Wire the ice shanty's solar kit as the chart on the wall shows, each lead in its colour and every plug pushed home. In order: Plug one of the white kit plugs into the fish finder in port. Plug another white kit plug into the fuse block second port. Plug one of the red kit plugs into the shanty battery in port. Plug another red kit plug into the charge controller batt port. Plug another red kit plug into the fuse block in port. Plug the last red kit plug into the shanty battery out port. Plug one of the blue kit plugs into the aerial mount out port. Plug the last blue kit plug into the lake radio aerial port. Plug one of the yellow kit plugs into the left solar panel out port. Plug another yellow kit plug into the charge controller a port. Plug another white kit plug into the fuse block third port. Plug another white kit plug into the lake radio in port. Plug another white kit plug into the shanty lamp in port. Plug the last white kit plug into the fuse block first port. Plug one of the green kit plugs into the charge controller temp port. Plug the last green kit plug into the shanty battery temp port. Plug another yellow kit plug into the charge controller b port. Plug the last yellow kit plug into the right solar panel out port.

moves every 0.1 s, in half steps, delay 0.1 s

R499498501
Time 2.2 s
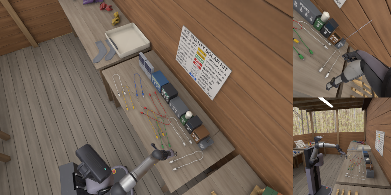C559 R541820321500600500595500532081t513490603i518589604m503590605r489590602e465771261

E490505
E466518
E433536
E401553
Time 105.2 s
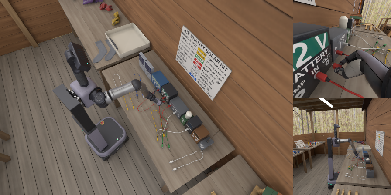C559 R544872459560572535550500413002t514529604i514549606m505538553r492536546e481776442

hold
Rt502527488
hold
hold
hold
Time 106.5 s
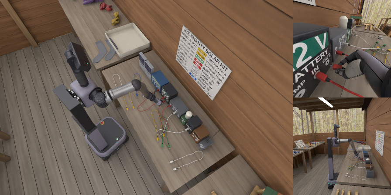C559 R544872459560572535550500413002t510529604i514549606m505538553r492536546e481776442

R506498501495504506500
R510498503
R511498505t507527488
R512496506
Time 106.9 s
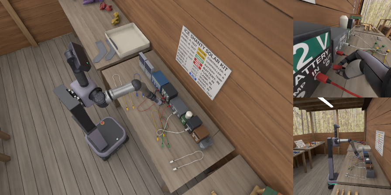C559 R546872459558575532549500413002t509529604i514549606m505538553r492536546e481776442

R510496507
R510496507
R508498506
hold
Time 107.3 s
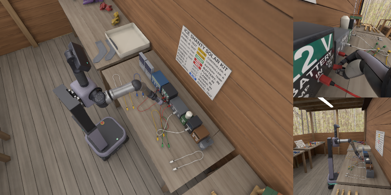C559 R548872460558575532549500413002t509529604i514549606m505538553r492536546e481777442

hold
hold
hold
hold
R489498495
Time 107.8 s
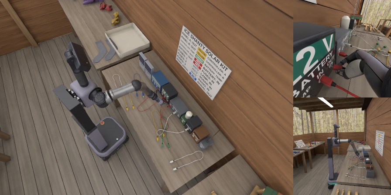C559 R548872460558575532549500413002t509529604i514549606m505538553r492536546e481777442

R479498489
R477498488
hold
hold
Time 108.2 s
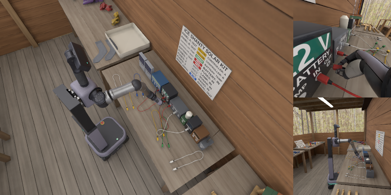C559 R545872459558575532549500413002t509529604i514549606m505538553r492536546e481776442

hold
hold
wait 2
R499498502501514498500
R500498504502528496500
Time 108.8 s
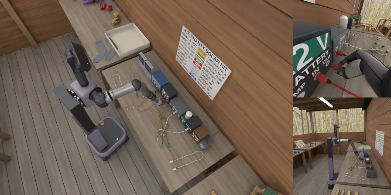C559 R545872459558575532548500412002t509529604i514549606m505538553r492536546e481776442

R499498506503538495500
R498496508503540495500
R499496506502530496500
R502498505501518498500
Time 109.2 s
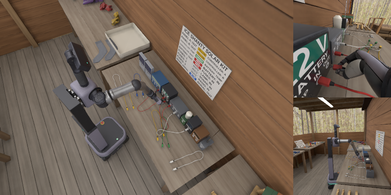C559 R546872459565573523533500406002t509529604i514549606m505538553r492536546e481779444

R506498505
R508498506
R510498507
R508498506
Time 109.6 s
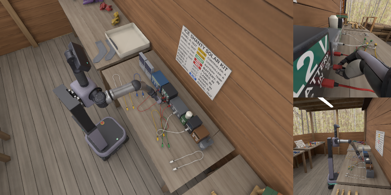C559 R547872460567572518525500403002t509529604i514549606m505538553r492536546e480782445

hold
R503498504
hold
R501498503
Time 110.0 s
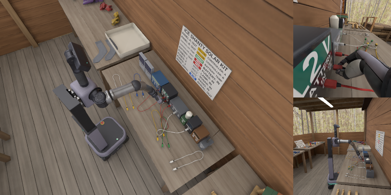C559 R548872460567572518525500403002t509529604i514549606m505538553r492536546e480783445

hold
hold
hold
R504496506
R507496513
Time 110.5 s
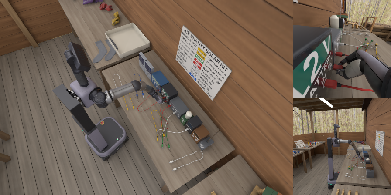C559 R548872460567572518526500403001t509529604i514549606m505538553r492536546e480783445

R511496514
R513496518
R513498518
R515498519
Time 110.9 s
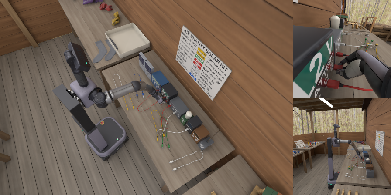C559 R549872461567572517525500403001t507530604i514549606m505538553r492536546e480784445

R516498517i506470484
hold
R511498513
hold
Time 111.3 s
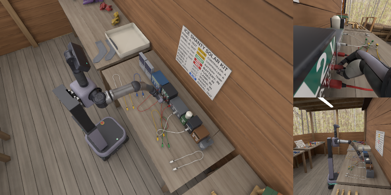C559 R550872462567573517525500403000t507531603i513550606m505538553r492536546e480785445

hold
hold
R504498506
R497498501
R494500499
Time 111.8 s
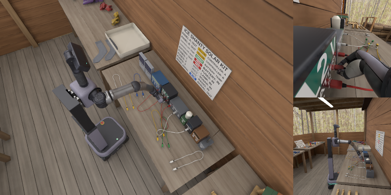C559 R550872462567572517525500403000t506531603i513550606m505538553r492536546e480785445

R490500497t507520492i504476490
R492498498t502507498i501492498
Rt498500500i499501500
Rt498498500i499502500
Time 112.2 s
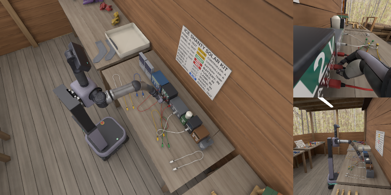C559 R550872462567572518526500403002t507530604i514551607m505538553r492536546e480784445

Rt499497499i499503499
Rt500496499i500503499
Rt503494500i499506498m500499504r500499504
Rt505495501i500504499m500499503r500499505
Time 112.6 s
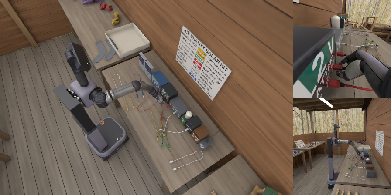C559 R549872462567572518526500403007t506527603i513554606m505538553r492536546e480783445

Ri500502500m500499506r500500505
Rt503498501m500500504r500499505
Rt502499500i500499500r500499504
Rt502500500m500500502
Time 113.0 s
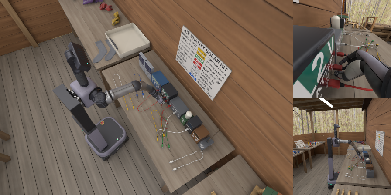C559 R549872462567572518526500403013t511522604i513558605m506537559r492535553e480783445

Rm500500502
Rr500500501
R494492499t500498500i500501500m500500502
R483472494
R466450487500506500500
R430442491500528500500
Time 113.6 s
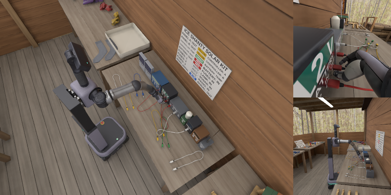C559 R548870461567572518525500403014t512521604i513558605m506536562r492534555e480779444

R401446501500554500500
R376462517500580500500
R366480528498594499500
R365492534497602501500
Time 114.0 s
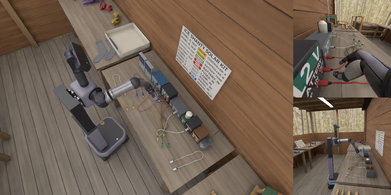C559 R534862461570572498496501400015t512520604i513558605m506536562r492534556e478775448

R367500535499606502500
R370502534499608502500
R370502534499608502500
R370502534499604502500
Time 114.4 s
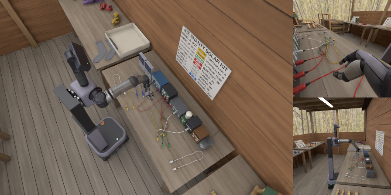C559 R516862464560572465449501414015t512520604i513558605m506536562r492534556e475782454

R370502534499598502500
R382504529499582502500
R400506523499564502500
R434504515499542502500
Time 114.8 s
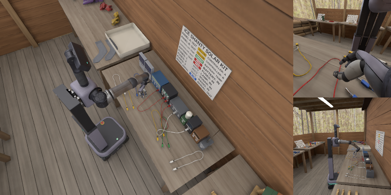C559 R493862469531572438410501456015t512520604i513558605m506536562r492534556e472790456

R462504508
hold
R493500501
hold
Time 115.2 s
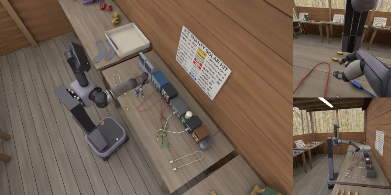C559 R487863471522572434405500469015t512520604i513558605m506536562r492534556e473791456

hold
B501504500
B504515500
B508529500
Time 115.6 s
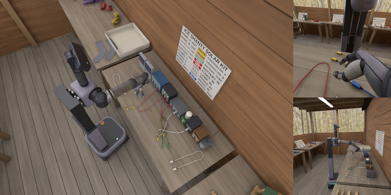C559 R486863471521572434405500469015t512520604i513558605m506536562r492534556e472791456

B512542500
B514550500
B514553501
B513549501
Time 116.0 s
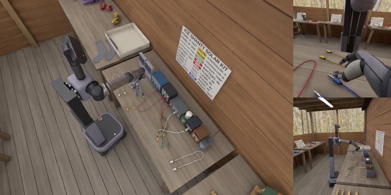C559 R474863492521572434405500469015t512520604i513558605m506536562r492534556e461791476

B511540500
B508527500
B504513500
hold
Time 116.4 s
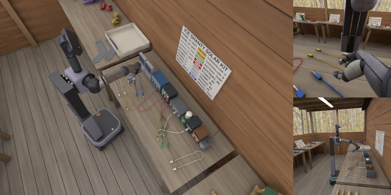C559 R468863504522571433405500469015t512520604i513558605m506536562r492534556e454791488

hold
hold
hold
hold
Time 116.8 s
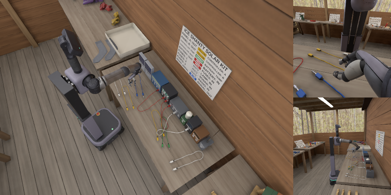C559 R468863502521572434405500469015t512520604i513558605m506536562r492534556e455791488

R507518486
R520536470
R525548461
R523546465
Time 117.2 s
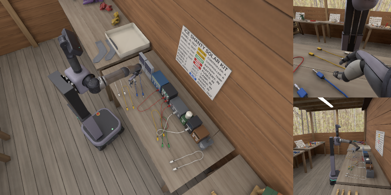C559 R471868499521572434405499469015t512520604i513558605m506536562r492534556e455794486

R515532476501500498500
hold
hold
R499500497
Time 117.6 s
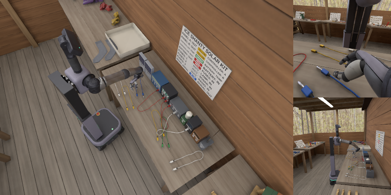C559 R473872496521572434405500469015t512520604i513558605m506536562r492534556e455797485

hold
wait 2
R507510486
R516522472
R526534459
